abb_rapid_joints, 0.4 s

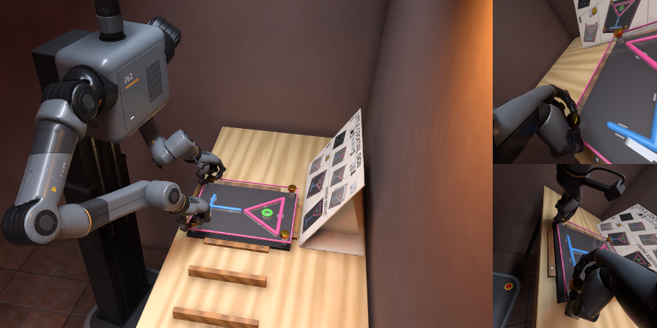R joints 15 63 -79 132 11 -36 24, 287 -59 37, -1 1 -100, 40 92 0, 11, tips 17 27 108, 26 65 109, 6 44 75, -13 40 67. L joints -37 15 -51 120 -51 -97 110, 239 157 38, 0 -1 -100, -36 -93 1, 10, tips 17 -28 108, 26 -66 110, 6 -44 75, -13 -40 67. Torso joints 814. Base. Camera 798 -937 1006, -29 75 -59, 93 37 1
T_ROB_R: MoveAbsJ [15.0,63.5,-79.4,132.0,10.7,-35.9,23.8], vmax, fine, tool0;
T_ROB_R: g_MoveTo 10.9;
T_ROB_R: Set_thumb [17.4,27.2,107.9];
T_ROB_R: Set_index [25.6,64.9,109.3];
T_ROB_R: Set_middle [5.6,44.1,74.7];
T_ROB_R: Set_ring [-13.1,40.4,66.5];
T_ROB_L: MoveAbsJ [-36.8,14.9,-51.4,120.2,-50.8,-97.0,109.6], vmax, fine, tool0;
T_ROB_L: g_MoveTo 10.3;
T_ROB_L: Set_thumb [16.8,-28.0,108.1];
T_ROB_L: Set_index [25.7,-65.8,109.6];
T_ROB_L: Set_middle [5.6,-43.8,75.1];
T_ROB_L: Set_ring [-13.1,-40.3,66.5];
Set_torso [814.3];
Set_base [0.0,0.0,0.0];

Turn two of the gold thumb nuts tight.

T_ROB_R: MoveAbsJ [-11.1,48.0,-65.4,129.6,-20.0,-54.2,52.0], vmax, fine, tool0;
T_ROB_R: g_MoveTo 0.0;
T_ROB_R: Set_thumb [18.3,39.6,102.6];
T_ROB_R: Set_index [24.5,52.7,103.1];
T_ROB_R: Set_middle [5.6,44.2,70.6];
T_ROB_R: Set_ring [-13.2,40.5,62.3];
T_ROB_L: MoveAbsJ [-35.6,37.5,-55.0,128.4,-45.7,-77.0,93.6], vmax, fine, tool0;
T_ROB_L: g_MoveTo 0.0;
T_ROB_L: Set_thumb [19.0,-39.9,101.9];
T_ROB_L: Set_index [24.7,-51.8,102.2];
T_ROB_L: Set_middle [5.6,-43.9,71.0];
T_ROB_L: Set_ring [-13.1,-40.3,62.4];
